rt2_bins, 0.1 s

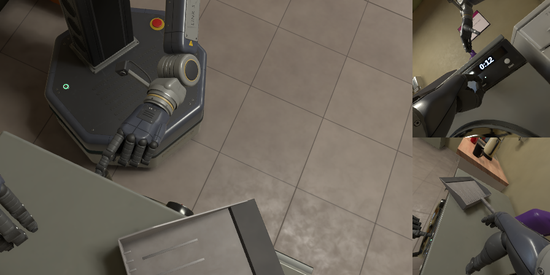R 375 -442 969, 0 0 -100, 100 0 0, 96, tips 15 -12 123, 21 106 124, 4 106 125, -13 107 122, -28 104 102. L 370 -283 709, 34 -77 -54, -21 49 -84, 0, tips 32 -78 94, 29 -109 122, 5 -40 64, -10 -38 59, -22 -37 54. Camera 616 -380 1545, -21 30 -93, 67 74 9

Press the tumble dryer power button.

0 128 128 128 128 128 128 0 128 128 128 128 128 128 128 128 128 128 128 128 128 128 128 124 137 128 128 128 128 255 128 128 128 128 127 127 128 128 128 128 128 128 128 128 128
